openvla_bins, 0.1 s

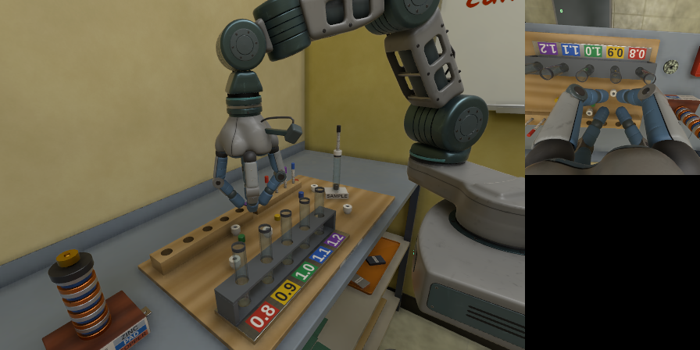R -22 44 507, 5 93 36, -99 9 -10, 25, tips 0 -22 157, 22 0 156, 0 22 157, -22 0 157. Base. Camera 424, -6 -93 -36

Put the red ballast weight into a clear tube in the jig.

133 122 145 128 125 128 36 128 128 128 128 128 128 128 127 128 128 128 128 128 128 128
